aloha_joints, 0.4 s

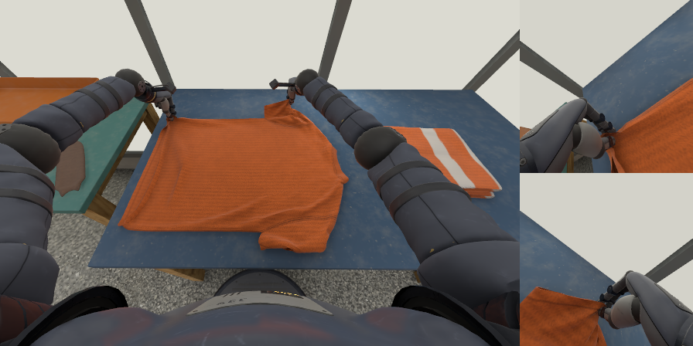R joints 72 8 -63 35 33 -43 36, 830 -133 849, 26 0 -97, 97 0 26, 0, tips 14 38 124, 25 49 125, 6 50 125, -10 43 56, -22 42 51. L joints 81 39 -89 51 78 -46 16, 745 358 834, 0 0 -100, -100 0 0, 0, tips 14 -34 125, 23 -48 125, 7 -49 126, -10 -43 56, -22 -42 51. Torso joints 615. Base. Head 0 55. Camera 122 0 1315, 57 0 -82, 0 -100 0
[1.417, 0.680, -1.562, 0.886, 1.363, -0.798, 0.286, 0.00, 0.014, -0.034, 0.125, 0.023, -0.048, 0.125, 0.007, -0.049, 0.126, -0.010, -0.043, 0.056, -0.022, -0.042, 0.051, 1.264, 0.141, -1.096, 0.615, 0.573, -0.749, 0.622, 0.00, 0.014, 0.038, 0.124, 0.025, 0.049, 0.125, 0.006, 0.050, 0.125, -0.010, 0.043, 0.056, -0.022, 0.042, 0.051, 0.615, 0.000, 0.000, 0.000, -0.001, 0.961]

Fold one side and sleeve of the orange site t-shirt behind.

[1.421, 0.701, -1.566, 0.926, 1.345, -0.795, 0.314, 0.00, 0.019, -0.069, 0.108, 0.018, -0.032, 0.117, 0.004, -0.032, 0.116, -0.010, -0.042, 0.056, -0.021, -0.041, 0.051, 1.261, 0.164, -1.095, 0.669, 0.565, -0.779, 0.640, 0.00, 0.019, 0.073, 0.107, 0.018, 0.033, 0.117, 0.004, 0.034, 0.115, -0.010, 0.042, 0.056, -0.021, 0.041, 0.051, 0.615, 0.000, 0.000, 0.000, -0.001, 0.961]
